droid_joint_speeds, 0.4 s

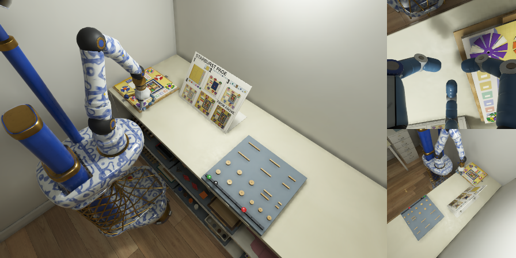R joints -35 17 -12 135 8 29 -23, 350 133 46, 0 1 -100, 76 65 0, 33, tips 0 -25 134, 21 12 133, -21 12 133. Torso joints 489. Base. Camera -66 -723 983, 42 45 -79, 72 -69 0

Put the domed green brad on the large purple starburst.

[0.58, -0.08, -0.16, 0.12, 0.05, -0.04, -0.52, 0.75, 0.000, 0.000, 0.000, 0.000, 0.000, 0.000, 0.000, 0.000, 0.000, 0.000, 0.000, 0.000, 0.000]
